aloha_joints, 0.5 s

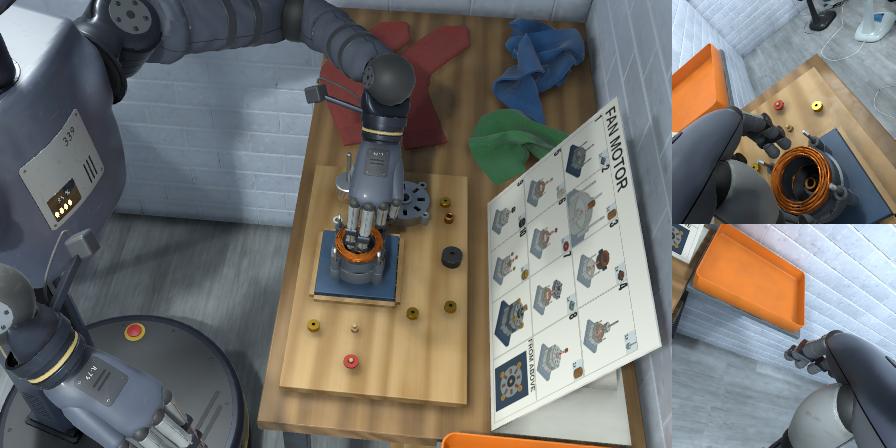R joints 98 76 -65 136 -97 93 -121, 404 -271 277, 0 0 -100, 100 0 0, 96, tips 15 -12 123, 21 106 124, 4 106 125, -13 107 122, -28 104 102. L joints 53 57 -47 110 97 -75 -29, 463 194 118, -6 -2 -100, -27 96 -1, 65, tips 15 -6 125, 23 -86 125, 6 -85 125, -10 -40 66, -21 -39 60. Torso joints 630. Camera 721 -523 1049, -24 58 -78, 92 38 0
[0.931, 1.003, -0.819, 1.926, 1.694, -1.311, -0.512, 0.67, 0.015, -0.006, 0.125, 0.023, -0.086, 0.125, 0.006, -0.085, 0.125, -0.010, -0.040, 0.066, -0.021, -0.039, 0.060, 1.714, 1.321, -1.126, 2.377, -1.685, 1.627, -2.116, 1.00, 0.015, -0.012, 0.123, 0.021, 0.106, 0.124, 0.004, 0.106, 0.125, -0.013, 0.107, 0.122, -0.028, 0.104, 0.102, 0.630]

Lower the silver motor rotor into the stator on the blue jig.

[0.950, 1.035, -0.784, 1.790, 1.917, -1.483, -0.550, 0.30, 0.015, -0.025, 0.125, 0.023, -0.067, 0.126, 0.006, -0.069, 0.125, -0.010, -0.040, 0.066, -0.021, -0.039, 0.059, 1.715, 1.321, -1.126, 2.377, -1.684, 1.627, -2.116, 1.00, 0.015, -0.012, 0.123, 0.021, 0.106, 0.124, 0.004, 0.106, 0.125, -0.013, 0.107, 0.122, -0.028, 0.104, 0.102, 0.630]
